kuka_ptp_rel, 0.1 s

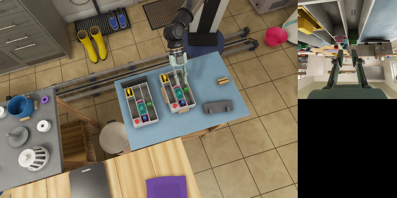R joints 29 87 95 119 42 -55 -61, 805 -281 99, 74 22 -64, -28 96 0, 23. Torso joints 651. Base. Camera 1183 -360 882, -34 -9 -94, -7 100 -7

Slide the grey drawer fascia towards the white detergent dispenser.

PTP_REL {A1 -2.00, A2 -0.12, A3 1.1, A4 1.0, A5 -1.63, A6 2.02, A7 2.34}
